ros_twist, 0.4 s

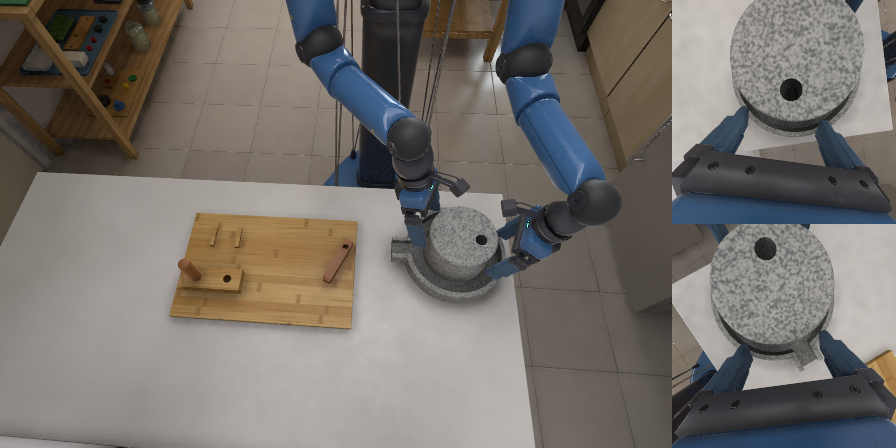R 465 80 108, 24 28 -93, 93 -34 14, 94. L 521 230 99, 1 -37 -93, -93 34 -14, 94. Base. Camera 880 -58 883, -46 -6 -89, -7 100 -3

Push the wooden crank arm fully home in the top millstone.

right_twist: {linear: {x: -0.003, y: -0.012, z: 0.038}, angular: {x: -0.01, y: 0.00, z: 0.01}}
right_gripper: {position: 0.054}
left_twist: {linear: {x: 0.003, y: 0.011, z: 0.039}, angular: {x: 0.00, y: 0.00, z: 0.01}}
left_gripper: {position: 0.094}
cmd_vel: {linear: {x: 0.000, y: 0.000}, angular: {z: 0.000}}
